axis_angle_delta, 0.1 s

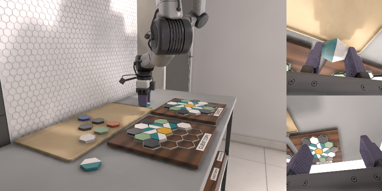R 230 -231 266, 0 0 -100, 0 -100 0, 94. L 182 62 61, 0 0 -100, 23 -97 0, 47. Base. Camera -243 872 309, 46 -86 -23, -88 -47 0

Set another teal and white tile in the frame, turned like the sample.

right position: 0.0 0.0 0.0
left position: -4.1 3.1 0.5; rotation: 0.00 0.00 1.00 9.0; gripper: 3.7
base: 0.0 0.0 0.0
